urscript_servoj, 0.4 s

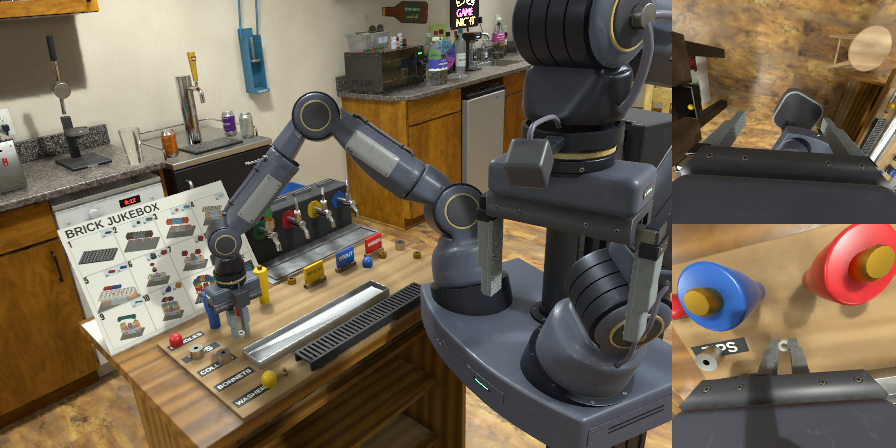R joints 17 45 -4 85 -22 45 71, 510 -365 26, 0 0 -100, -97 -26 0, 16. L joints -18 -5 -21 79 -22 104 17, 331 370 428, 0 0 -100, 42 -91 0, 110. Torso joints 515. Base. Camera 631 677 674, -31 -87 -38, -93 36 -8
servoj([0.2907, 0.7777, -0.0771, 1.4906, -0.3923, 0.7938, 1.2343]) # right
rq_move(219) # right
servoj([-0.3184, -0.0945, -0.3656, 1.3840, -0.3920, 1.8122, 0.2909]) # left
rq_move(0) # left
set_torso([0.515])
set_base([0.000, 0.000, 0.0000])

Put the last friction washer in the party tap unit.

servoj([0.3045, 0.6231, -0.0350, 1.5147, -0.3930, 0.9248, 1.2054]) # right
rq_move(233) # right
servoj([-0.3189, -0.0951, -0.3649, 1.3826, -0.3925, 1.8141, 0.2912]) # left
set_base([0.000, 0.000, -0.0002])
